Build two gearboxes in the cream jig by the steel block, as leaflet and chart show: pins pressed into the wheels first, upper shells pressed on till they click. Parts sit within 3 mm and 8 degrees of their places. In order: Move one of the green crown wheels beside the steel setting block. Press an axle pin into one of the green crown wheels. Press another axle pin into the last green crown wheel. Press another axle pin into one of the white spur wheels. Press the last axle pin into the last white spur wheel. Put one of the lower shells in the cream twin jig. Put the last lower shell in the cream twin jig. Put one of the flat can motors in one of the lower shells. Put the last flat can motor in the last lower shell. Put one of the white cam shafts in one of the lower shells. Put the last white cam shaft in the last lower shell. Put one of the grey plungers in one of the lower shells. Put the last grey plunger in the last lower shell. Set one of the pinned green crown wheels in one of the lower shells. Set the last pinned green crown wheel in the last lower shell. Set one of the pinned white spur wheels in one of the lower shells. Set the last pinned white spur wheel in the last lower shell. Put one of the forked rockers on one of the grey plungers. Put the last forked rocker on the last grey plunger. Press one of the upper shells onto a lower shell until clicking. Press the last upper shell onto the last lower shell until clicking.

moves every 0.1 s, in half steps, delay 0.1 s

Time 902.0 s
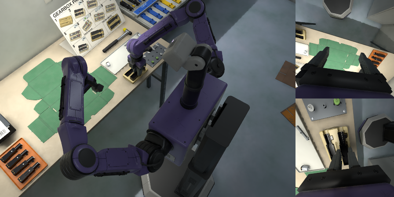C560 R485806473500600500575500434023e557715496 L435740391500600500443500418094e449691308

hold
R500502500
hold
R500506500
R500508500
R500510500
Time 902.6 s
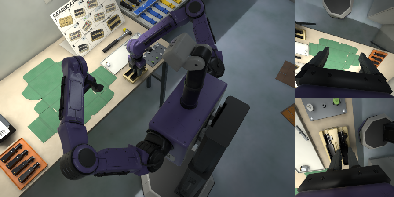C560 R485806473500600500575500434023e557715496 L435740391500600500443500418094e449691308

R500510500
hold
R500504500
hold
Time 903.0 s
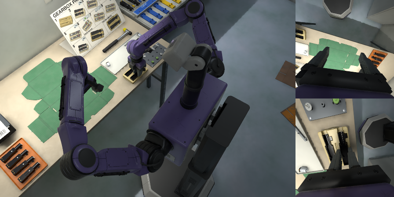C560 R485808473500600500575500434023e556716496 L435740391500600500443500418094e449691308

hold
R500506500
R500510500
R500510500
hold
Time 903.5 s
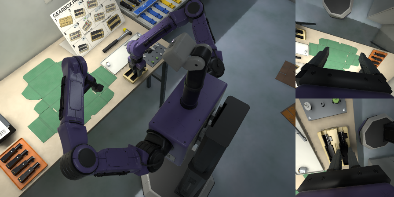C560 R485809473500600500575500434023e556716496 L435740391500600500443500418094e449691308

hold
hold
hold
R500500500500500500510
R500500500500500500506
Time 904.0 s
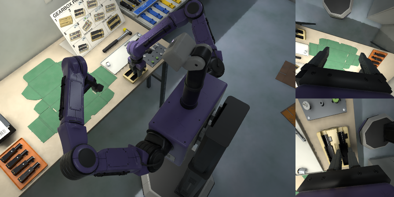C560 R485810473500600500575500434023e556716496 L435740391500600500443500418094e449691308

hold
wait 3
R500492500
R498484502
R479476510500506500500e494494497
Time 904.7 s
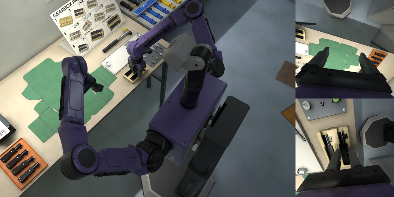C560 R485810473500600500575500434029e556716496 L435740391500600500443500418094e449691308

R453472523500512500506e475496493
R417476539500520500500e443502485
R385482555500528500500e416508476
R362488565500534500500e397520468
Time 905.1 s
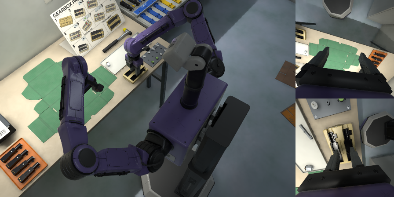C560 R479806476500600500572500430035e553716495 L435740391500600500443500418094e449691308

R351492569500536502500
R355498568500536502500
R366502563500536502500
R389508552502530502500
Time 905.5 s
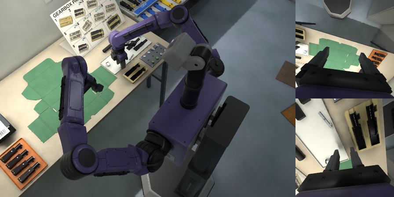C560 R458804486501600500558499419035e536719490 L435740391500600500443500418094e449691308

R415510537502526502500
R447508522
hold
hold
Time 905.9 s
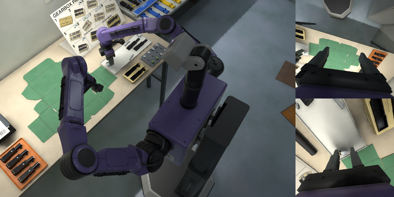C560 R443806493501600500546499411035e522726482 L435740391500600500443500418094e449691308

hold
hold
hold
R494512499500498500500
R488520497500496500500
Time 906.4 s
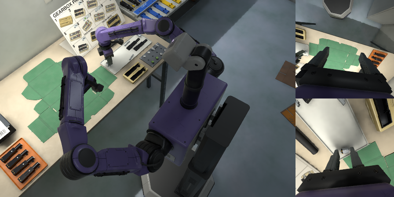C560 R442806493500600500544500410035e521727481 L435740391500600500443500418094e449691308

R489524495
R492520497
R496514500500498502500
R500510500
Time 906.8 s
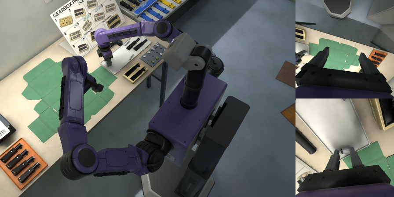C560 R440809493500600500546500411035e520729480 L435740391500600500443500418094e449691308

R500506500
R500504500500500500500
hold
R500500500500500500497
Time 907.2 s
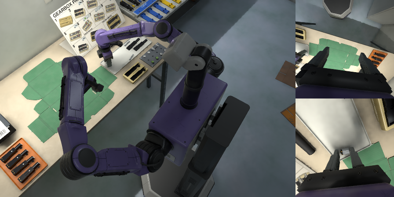C560 R440810493500600500546500411035e519730480 L435740391500600500443500418094e449691308

hold
R500500500500500500497
hold
R500500500500500500497
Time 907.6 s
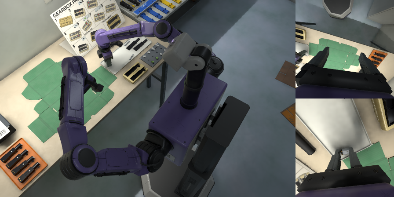C560 R440810493500600500546500411029e519730480 L435740391500600500443500418094e449691308

hold
R500498500500500500497
hold
R500500500500500500497
R500500498
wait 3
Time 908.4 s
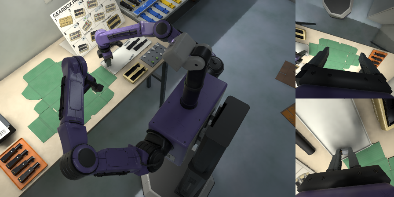C560 R440810493500600500546500411024e519730480 L435740391500600500443500418094e449691308

R500494500
R502488500500496500500
R511480493500482500500e517490514
R524476487500458500500
R541476475500424500500
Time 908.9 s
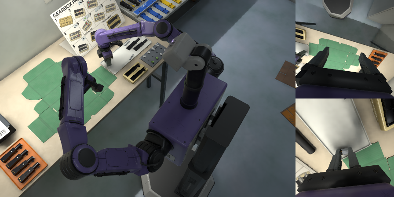C560 R440809492500600500548500412024e520729480 L435740391500600500443500418094e449691308

R558476464500390500500
R576480452500368500500e576480553
R589482444500356500500e584484554
R595486440500350500500e589496552
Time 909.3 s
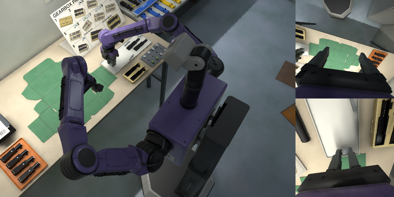C560 R448806488500600500583500445024e528725486 L435740391500600500443500418094e449691308

R593488442500348500500e583504546
R585494447500348498500e576516539
R574498454500354498500
R559502462500376498500
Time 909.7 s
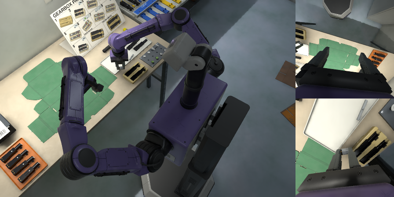C560 R462804479499600500598501521024e542725494 L435740391500600500443500418094e449691308

R545504473500404498500
R528506483500440498500
R515510492498468500500
hold
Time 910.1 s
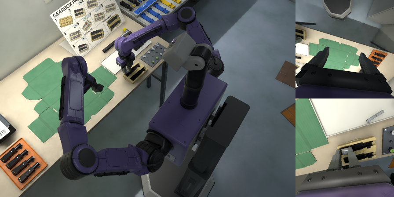C560 R470804474500600500570500571024e548727497 L435740391500600500443500418094e449691308

R502506498
hold
hold
hold
